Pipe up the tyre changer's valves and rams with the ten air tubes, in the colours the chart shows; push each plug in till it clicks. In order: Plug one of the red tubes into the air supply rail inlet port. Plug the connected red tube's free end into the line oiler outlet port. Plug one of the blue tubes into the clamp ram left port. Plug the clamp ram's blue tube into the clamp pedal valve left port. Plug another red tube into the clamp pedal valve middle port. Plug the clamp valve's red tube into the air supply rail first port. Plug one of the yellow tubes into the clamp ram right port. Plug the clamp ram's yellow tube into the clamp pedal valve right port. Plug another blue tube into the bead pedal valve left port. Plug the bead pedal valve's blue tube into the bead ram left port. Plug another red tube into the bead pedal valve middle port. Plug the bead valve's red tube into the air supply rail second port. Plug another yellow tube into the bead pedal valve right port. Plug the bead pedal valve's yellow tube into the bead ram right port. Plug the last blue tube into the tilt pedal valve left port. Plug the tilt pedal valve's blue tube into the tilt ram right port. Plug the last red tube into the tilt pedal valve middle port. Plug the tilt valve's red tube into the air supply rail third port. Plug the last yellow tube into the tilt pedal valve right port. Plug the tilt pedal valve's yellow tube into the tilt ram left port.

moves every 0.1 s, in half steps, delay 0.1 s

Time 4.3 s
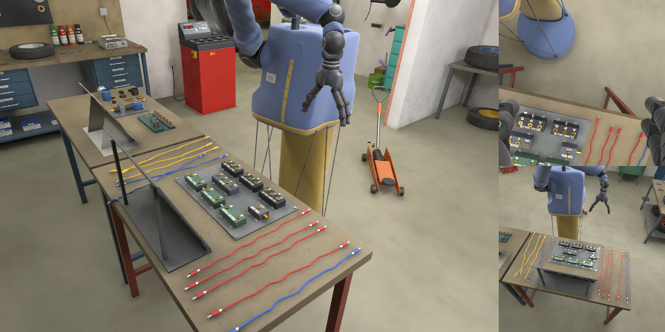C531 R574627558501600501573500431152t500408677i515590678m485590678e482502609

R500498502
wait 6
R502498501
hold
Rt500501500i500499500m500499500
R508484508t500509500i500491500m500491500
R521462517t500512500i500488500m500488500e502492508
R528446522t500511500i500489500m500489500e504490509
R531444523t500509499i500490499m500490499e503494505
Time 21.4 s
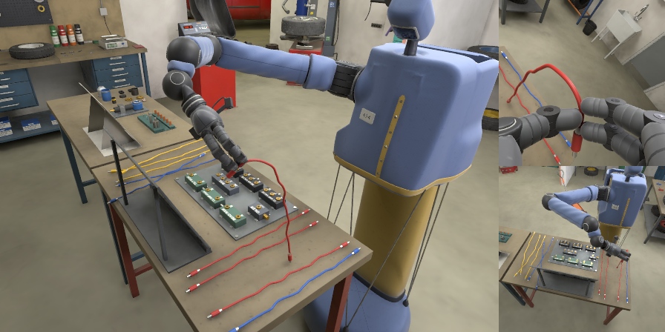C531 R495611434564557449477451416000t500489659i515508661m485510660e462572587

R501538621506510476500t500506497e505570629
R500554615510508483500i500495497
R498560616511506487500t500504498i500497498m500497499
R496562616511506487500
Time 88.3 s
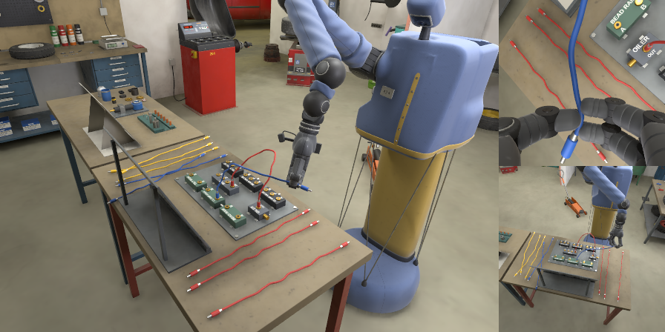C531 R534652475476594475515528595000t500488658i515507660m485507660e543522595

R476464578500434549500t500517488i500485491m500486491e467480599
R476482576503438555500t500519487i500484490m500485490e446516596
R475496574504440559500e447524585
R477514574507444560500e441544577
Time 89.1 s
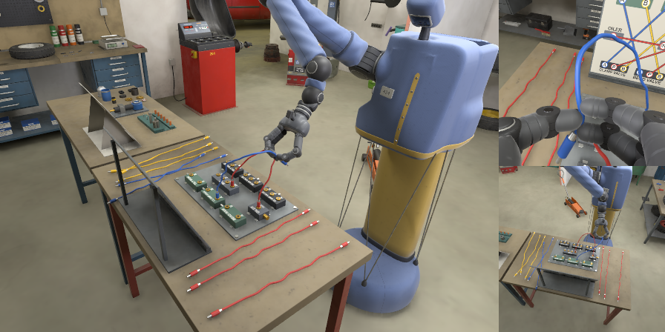C531 R522650507448565444424495565000t500489658i515507660m485505659e524527631

R498616517502490518500
R500608508e446620497
R501588504501498504500t500517489i500485491m500487492e441634521
R500570502t500515490i500486492m500488493e448628532
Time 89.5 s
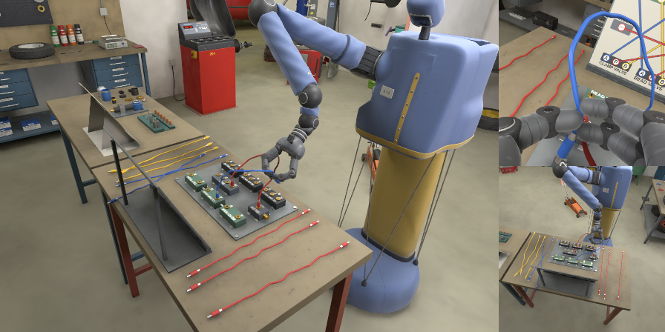C531 R521673511444558441420480556000t500489658i515507660m485505659e515546628

R500548500498500500500m500489493e462602530
R504526499t500513492i500488494m500490494e479560522
Rt500511494i500490495m500492496e491524515
Rt500509495i500491496m500493497
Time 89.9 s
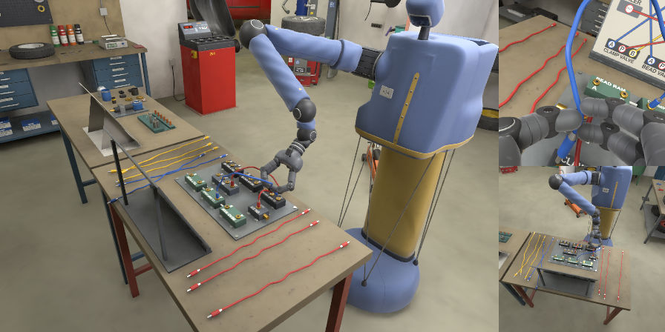C531 R521685512444558441420480556000t500489658i515507660m485505659e507566632

Rm500494496
hold
hold
R502504510
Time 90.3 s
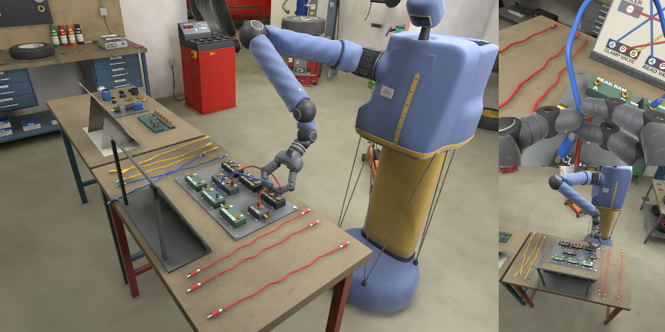C531 R521685511444557440420480556000t500488658i515507660m485505660e507567632

R502510518e485536539
R502512516e482550542
R500508506t500510494m500493496e487542530
R502504500t500509495e493524514
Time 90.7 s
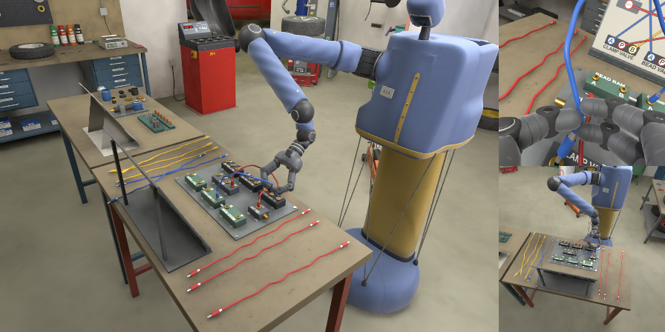C531 R521687514444558440420480556000t500488658i515507660m485505660e505572637

Re497512511
hold
hold
hold
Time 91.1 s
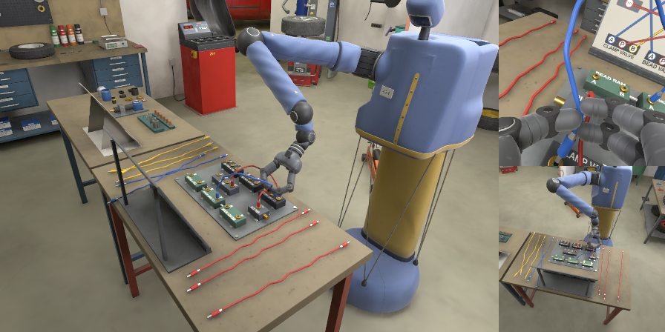C531 R521688514444557440420480556000t500488658i515507660m485505660e504575638

hold
hold
R506496499
hold
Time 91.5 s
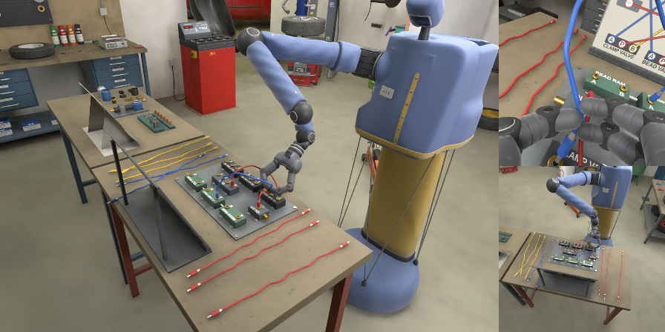C531 R520688514444557440420480556000t500488658i515507660m485505660e504575638

hold
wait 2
R502502501
R502506501
R502508501
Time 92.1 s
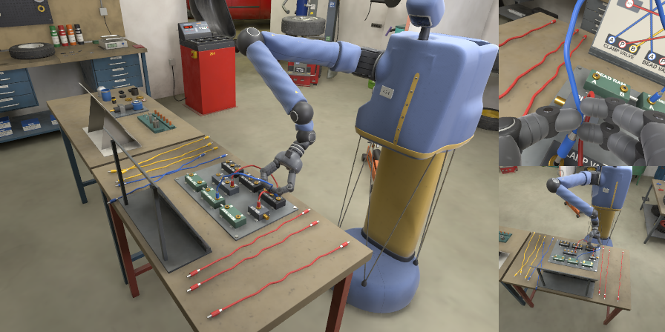C531 R521688514444557440420480556000t500488658i515507660m485505660e504575638

R502506500
R502506500
R504506499
R509504502
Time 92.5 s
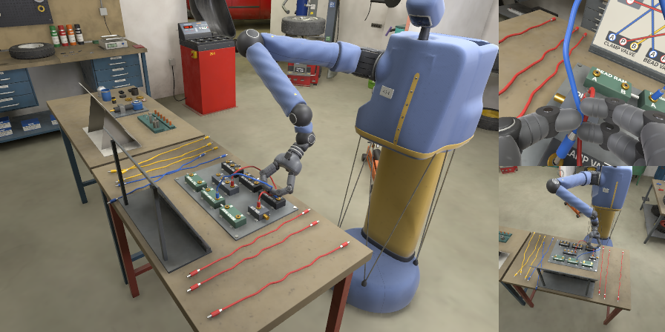C531 R520690514444557440420480556000t500488658i515507660m485505660e504577638

R514500505t500510494
R523494511t500512492i500489494m500491494
R532490515t500514491i500487493m500489493
R537490517t500516489i500486491m500487492
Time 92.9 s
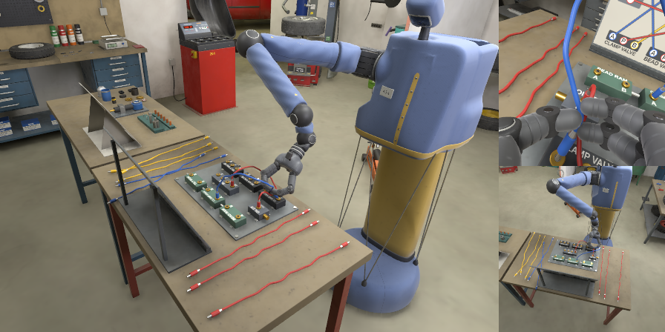C531 R522690515444557440420480556000t500489658i515507660m485506660e504577638

R535494516t500517488i500484491m500486491
R523500509t500519487i500483490m500485490
R511502501
R506502500
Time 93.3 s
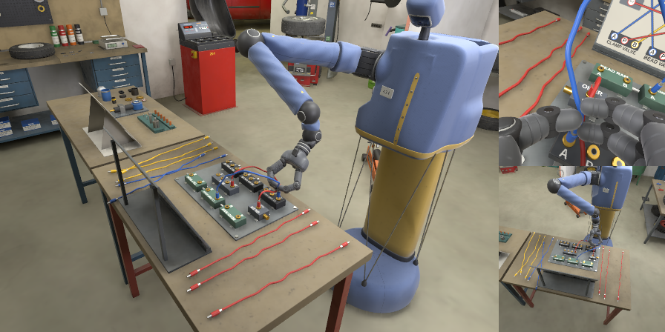C531 R528688518444557440420480556000t500489658i515507660m485506660e504576635

hold
hold
hold
R506506500
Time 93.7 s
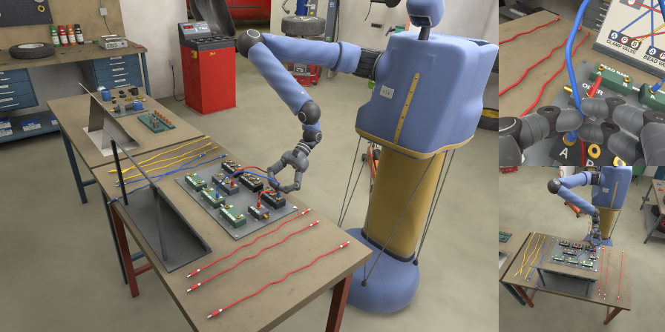C531 R528688518444557440420480556000t500489658i515508660m485506660e504576635

R508514500
R508518500m500484490
R506520499
R506518500
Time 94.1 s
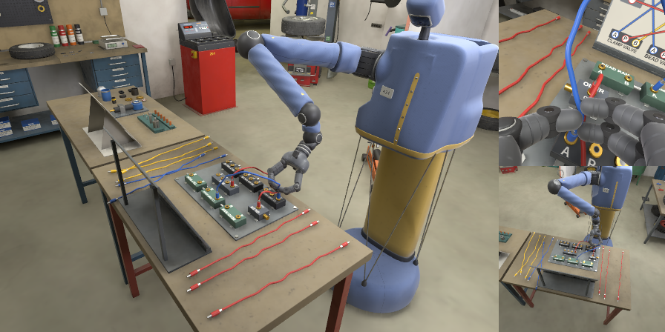C531 R528690518444557440420480556000t500489658i515508660m485506660e504578634

R508520500
hold
hold
R514510497
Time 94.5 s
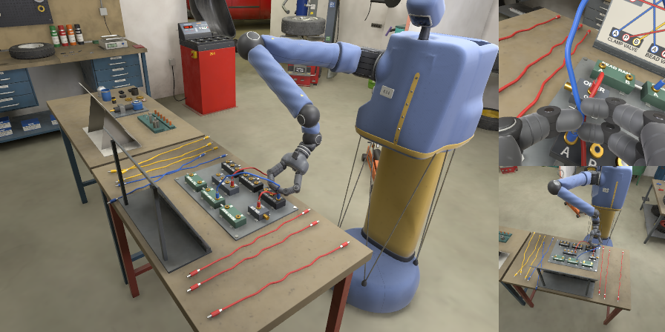C531 R528691518444557440420480556000t500489658i515508660m485506660e504578635

R515504494
R511506495
R505510497
R506512500
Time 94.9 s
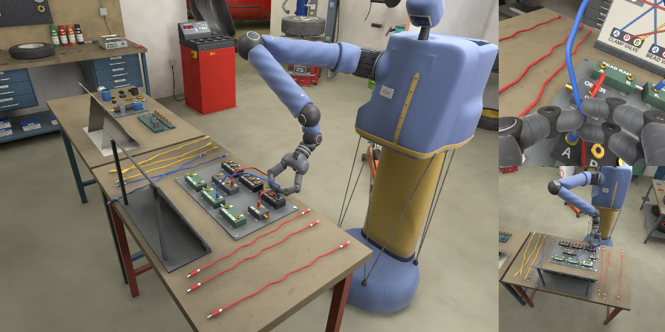C531 R528691518444557440420480556000t500490658i515508660m485507660e504578634

R507516504
R511518503
R513518501
R512520499
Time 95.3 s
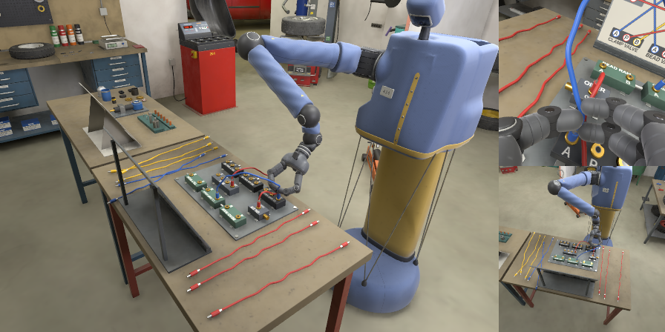C531 R528691518444557440420480556000t500490658i515508660m485507660e504579634

R510522500i500482490
R510522500e497514497
R510522500e498514499
Re499512502
hold
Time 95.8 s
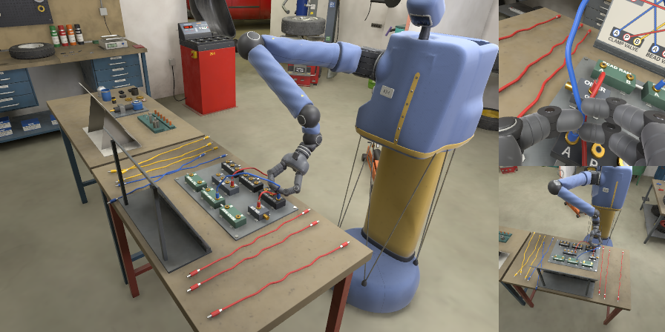C531 R528691518444557440420480556000t500490658i515508660m485507660e504578634

hold
R512514497
R513508495
R511510495
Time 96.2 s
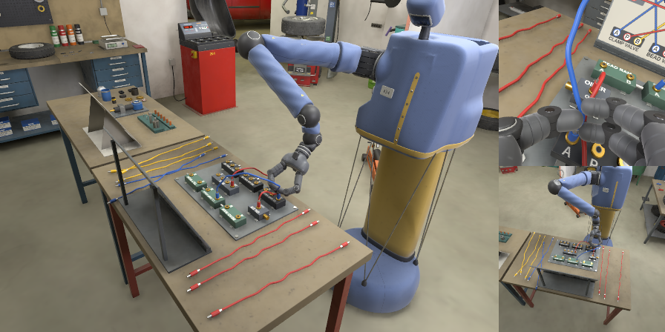C531 R528691518444558440420480556000t500490658i515508660m485507660e504578633

R507512496
R506516500
R507520504
R511520503
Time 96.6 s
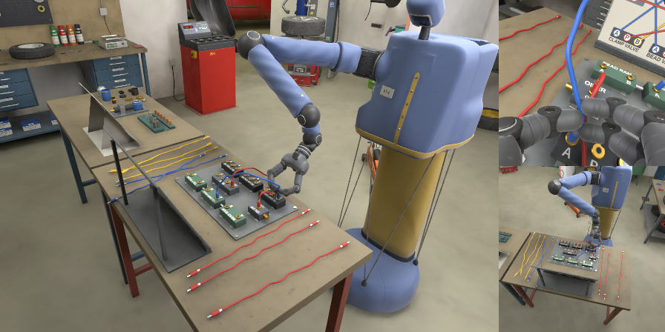C531 R528691518444557440420480556000t500490658i515508660m485507660e504578633

R513522501
R512524499
R512526499
R510526500
R510526500
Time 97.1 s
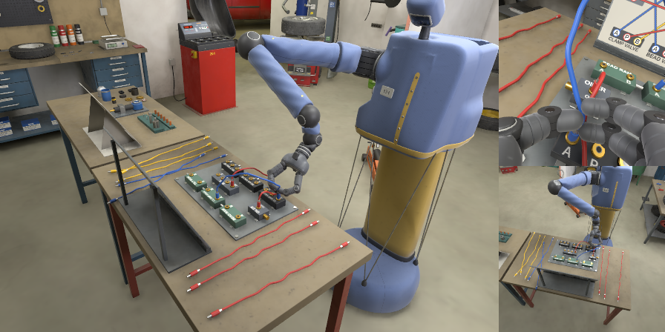C531 R528691518444557440420480556000t500490658i515508660m485507660e504578634

hold
hold
R510518500t500516489i500484491m500485491
R510510500t500506495i500494496m500495496
R510506500t500495500i500505500m500507500
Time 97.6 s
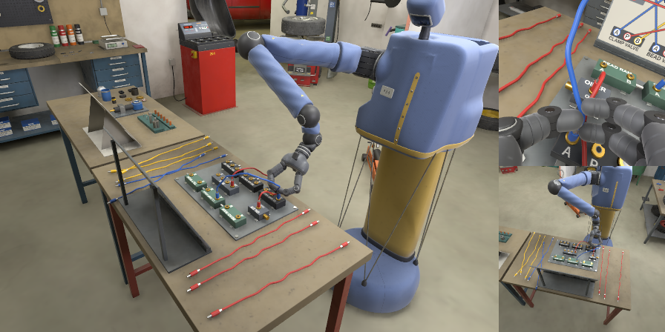C531 R528691518444558441420480556000t500490658i515509659m485507660e504578634

R513504501t500490501i500509501m500511501
R514496507t500489502i500511501m500511501
R515486511t500490502i500509501m500509500
R518476514t500497500i500503500m500506500
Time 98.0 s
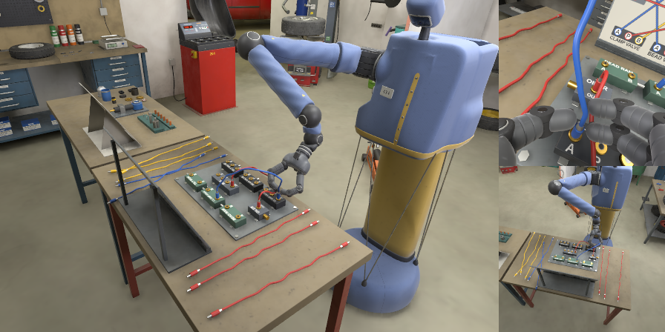C531 R529691518444558440419480556011t500482658i515516660m485516660e504578633

R520472514
R521460509t500502500
R521452503i500499500m500500501
R514466499m500498500
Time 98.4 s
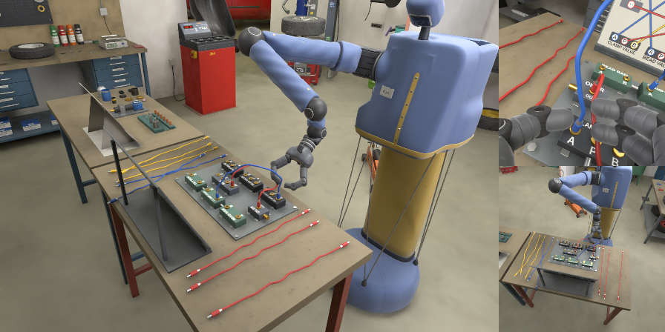C531 R533684521444557440419481556018t500480658i515519660m485522660e505574632

R508486498m500497500
hold
Rm500498500
hold
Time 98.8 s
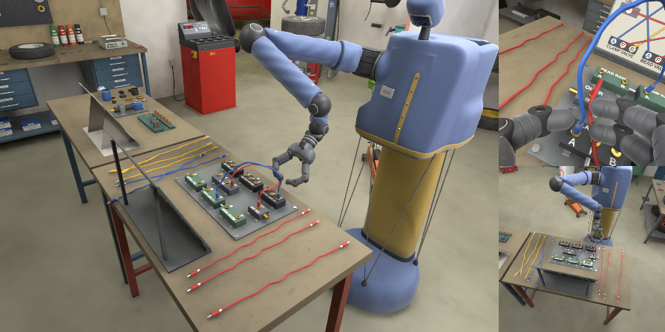C531 R534681521444557440420480556016t500480658i515519660m485519660e507570630

Rm500499500
hold
R506498499
hold
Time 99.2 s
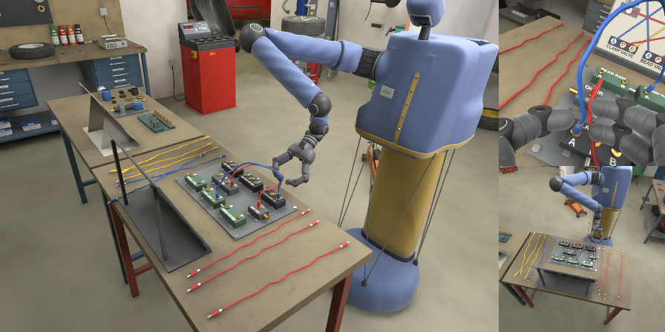C531 R534681521444557440420480556016t500480659i515519660m485518660e507570630

hold
hold
R510462506510500489500
R516424513522500480500e517412537
R520390516527502475500e527386549
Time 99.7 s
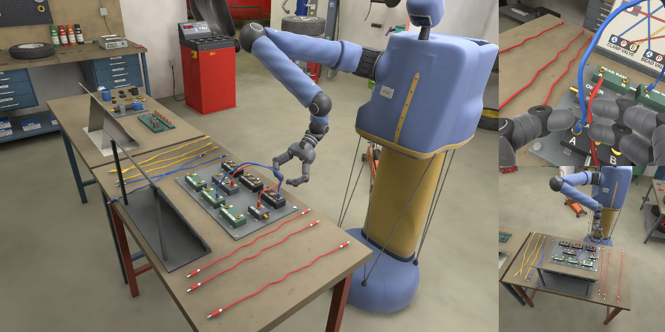C531 R534679521446561442419481556016t500480659i515519660m485518660e507567631

R519374512526504473500e531392556
R516368504521504476500e531404558
R515372492516506480500e532418539
R533396459515510478500e537432483
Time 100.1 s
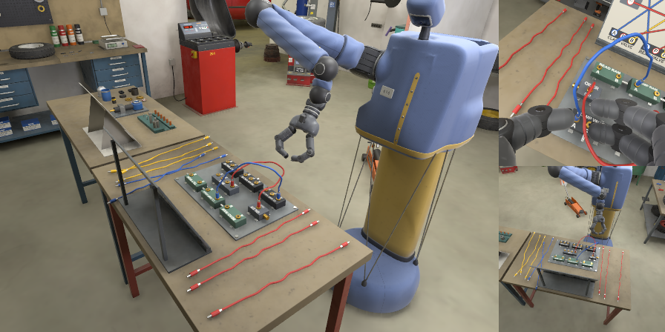C531 R537658524456576453417486554016t500480659i515519660m485518660e514543641

R555424424516514473500e539448424
R572460400518516473500e539468385
R576486392518516473500e540490370
R575504395518516475500e539508369
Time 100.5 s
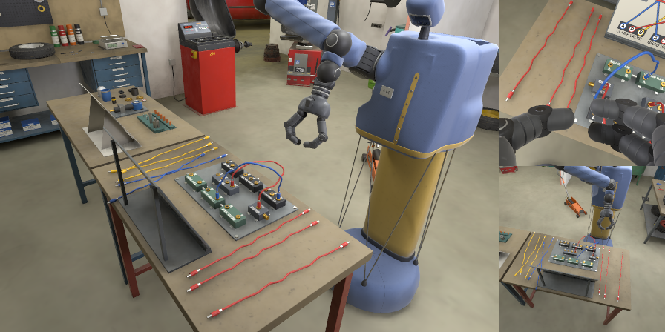C531 R548639511469589467421495561016t500480659i515519660m485518660e523531627

R574510399517516475500e540518372
R574514399517518475500
R574522399517518477500e554526371
R572538400516516480500e570514375
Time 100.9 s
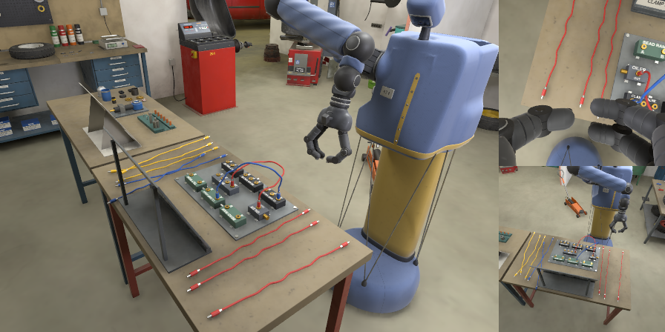C531 R563642489484597483429500570016t500480659i515519660m485518660e533533598

R567554407514516482500e570522384
R555578424513514484500e561532398
R539596443509512487500e542552413
R524602463504510493500
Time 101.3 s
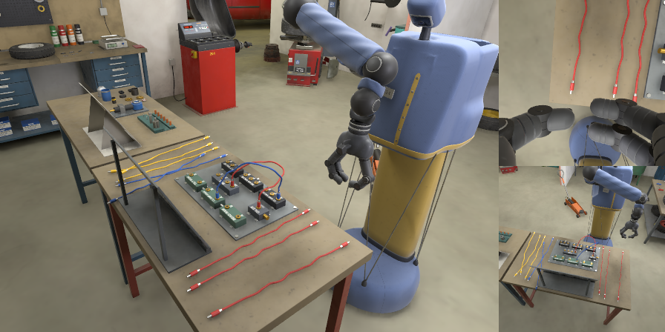C531 R576651471495600496437500578016t500480659i515519660m485518660e548537573

R512600483501506498500
R505584495500504500500
R502562500
R502532501
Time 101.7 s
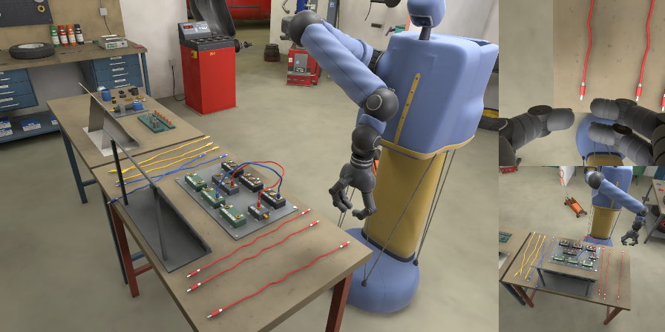C531 R581675464500600501443499582016t500480659i515518660m485518660e550550562

hold
hold
hold
hold
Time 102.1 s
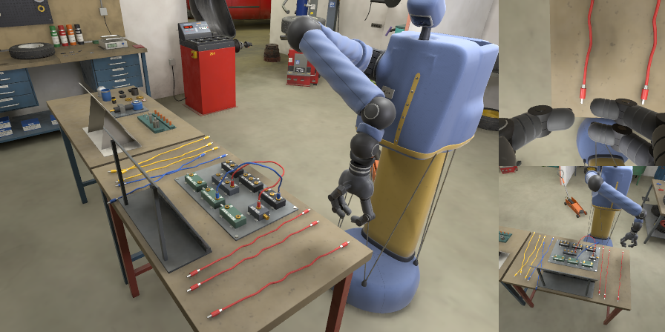C531 R581679464500600500443499582016t500480659i515518660m485518660e550553561

hold
R500498500
R498498500
hold
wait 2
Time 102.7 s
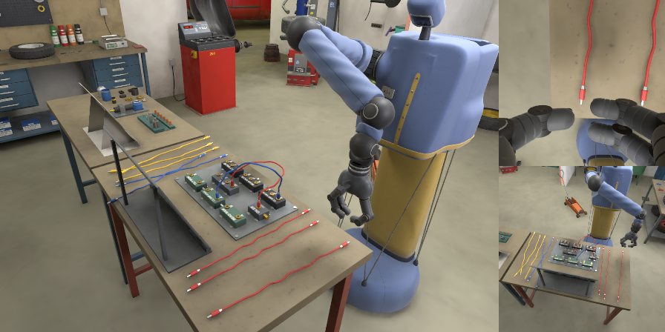C531 R580679464500600500443500582016t500480659i515518660m485518660e549553562

R493530498500502500500
R484564494
R480586493500504500500
R482588492
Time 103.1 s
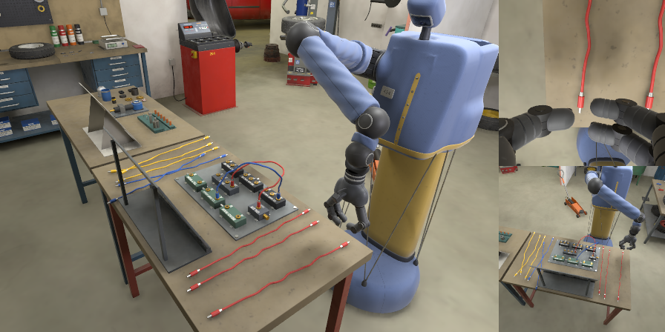C531 R578688463500600501444499583016t500480659i515518660m485518660e548558560

R486580493498504500500
R491564496
R494548500
R498538500
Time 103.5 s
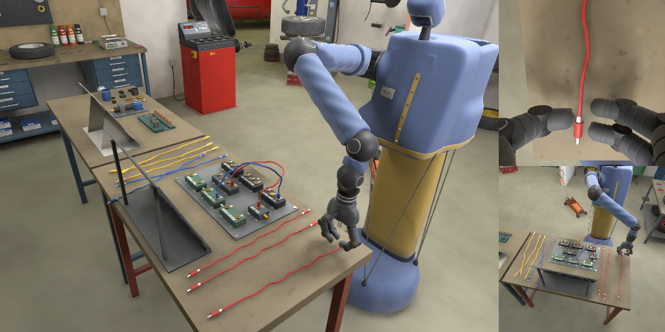C531 R575705462500600500446500584016t500480659i515518660m485518660e547570557

R502530500
R502520500
R502510500
hold
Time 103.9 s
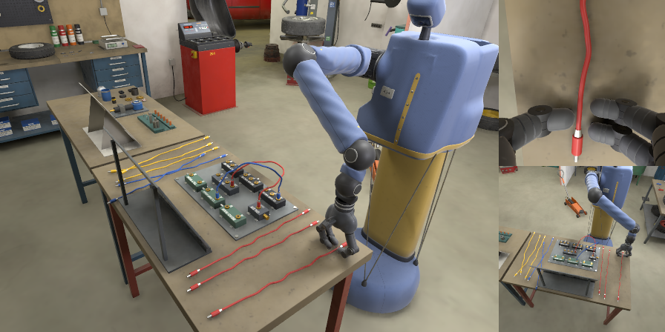C531 R574711462500600500446500584015t500480658i515518660m485518660e547575556

hold
R502500501t500504500i500495500m500495500
hold
Rt500504500
Rt500504500i500496500m500496500
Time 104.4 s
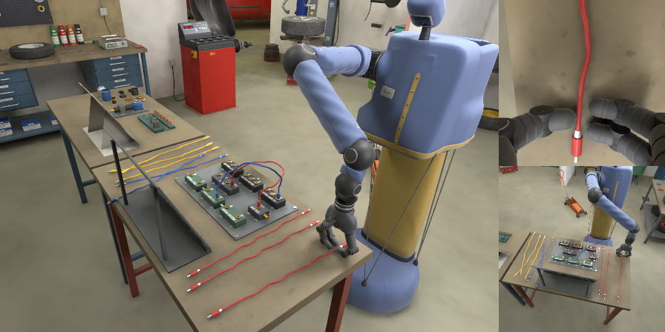C531 R574711462500600500446500584010t500483658i515515660m485515660e547575556

Ri500496501m500496501
Rt500503501i500496501m500496501
Rt500504500i500495500m500496500
R502502500t500504500i500495500m500501500
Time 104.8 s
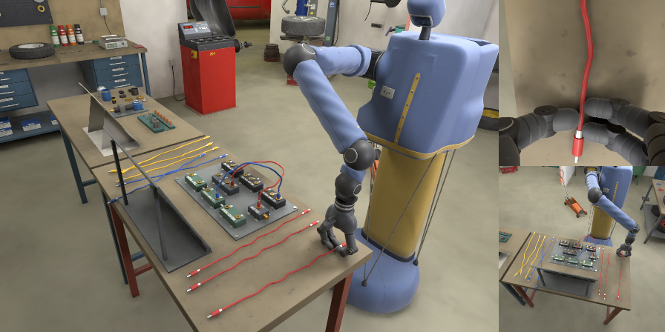C531 R574711462500600500446500584003t500486658i515512660m485512660e547575556

Rt500505500i500494500
Rt500500499
Rt500501499i500499499m500499500
Rt500508495i500493496m500492497
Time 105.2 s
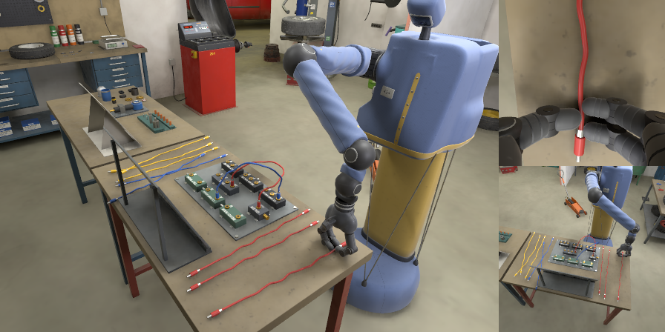C531 R574711462500600500446500584001t500488660i515509661m485513661e547575556

Rt500516490i500488492m500486493
Rt500521486i500483489m500483490
hold
R502500501
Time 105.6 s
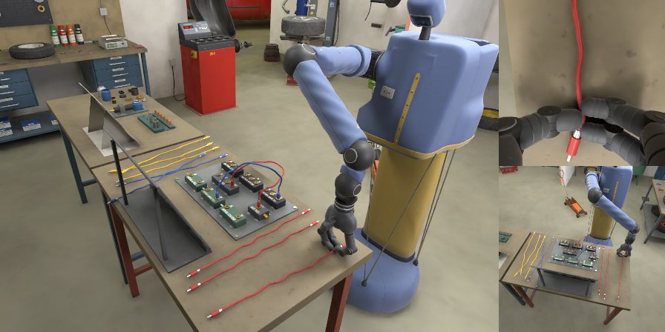C531 R574711462500600500446500584000t500490658i515508660m485509659e547575556

Rm500487492
hold
R502498501
R502496501m500487492
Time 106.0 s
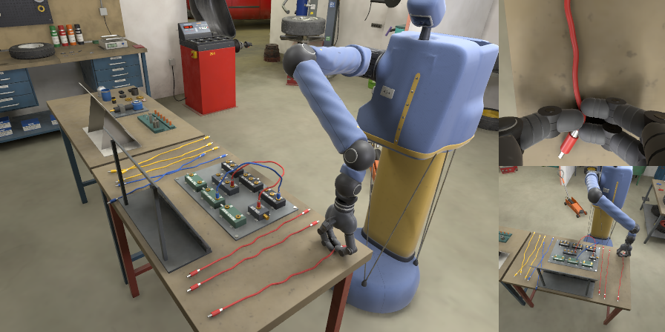C531 R574711462500600500446500584000t500490658i515508659m485507658e547575556

R502490501t500518487i500483490
R502478501
R504464501e506476500
R504448501
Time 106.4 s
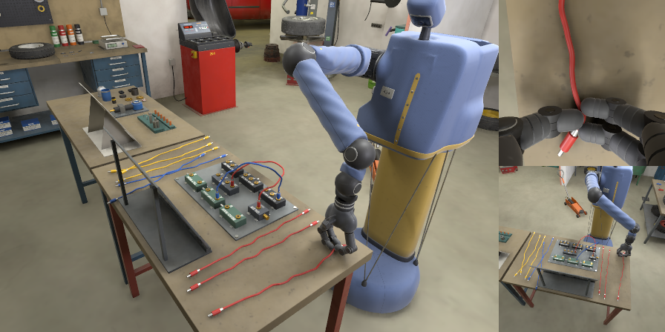C531 R574709462500600500446500584000t500490658i515508660m485507659e546574557

R502452500m500486491
R502474500
hold
Rt500519486
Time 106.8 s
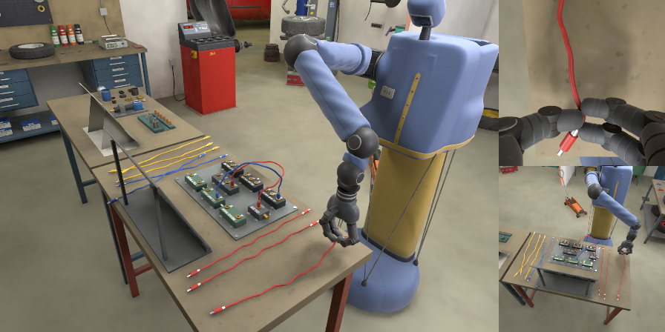C531 R575701462500600500446500584000t500490658i515508660m485507659e547568558

hold
R502498501
hold
hold
